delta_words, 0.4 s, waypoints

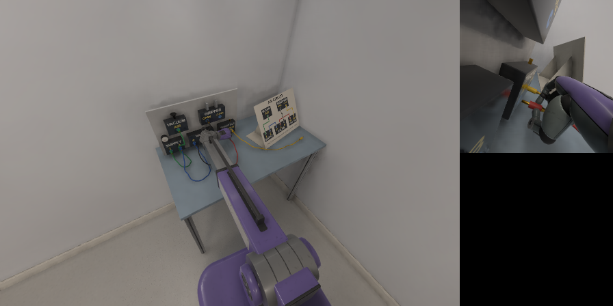R -22 729 869, 17 86 48, 80 -40 43, 0, tips 17 36 104, 19 59 104, 7 33 70, -8 29 64, -17 31 56. Base. Camera 775, 0 72 69, 100 0 0

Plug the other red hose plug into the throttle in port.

R left 3 away 7 tipaway 0t499505497i501492496m500500500r499500498l501500501 B500500500
